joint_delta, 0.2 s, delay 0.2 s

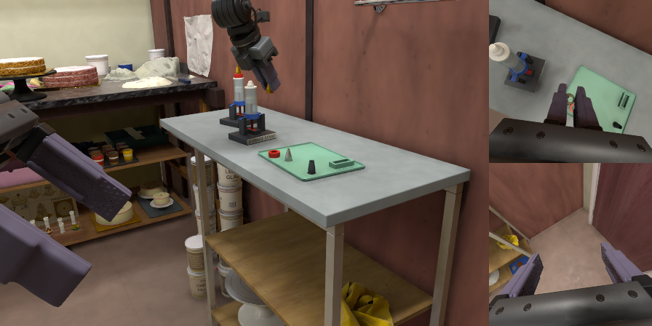R joints -42 86 -69 139 81 -21 -137, 168 -394 203, 72 -12 -68, -15 -99 2, 94. L joints 59 57 -86 110 -64 -55 -16, 486 339 178, 47 29 -83, 53 -85 1, 16. Torso joints 606. Base. Camera 227 -653 330, 17 93 -33, 98 -20 -4

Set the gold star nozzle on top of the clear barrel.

L502576553461403550639498 B500500500
